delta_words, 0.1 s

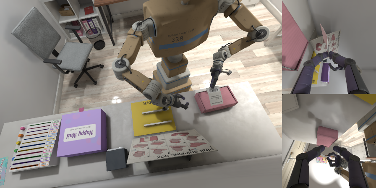R 174 790 331, 67 70 24, -41 8 91, 22, tips 0 -19 146, 0 19 146. L 350 787 414, -38 8 -92, -3 -100 -8, 0, tips 0 5 145, 0 -6 146. Base. Camera 1767, -11 89 44, 99 12 0

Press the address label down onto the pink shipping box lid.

R left 1 tipaway 0 open 1t500500500i500500500 L left 1 tipaway 0t500489494i500517492 B504530509
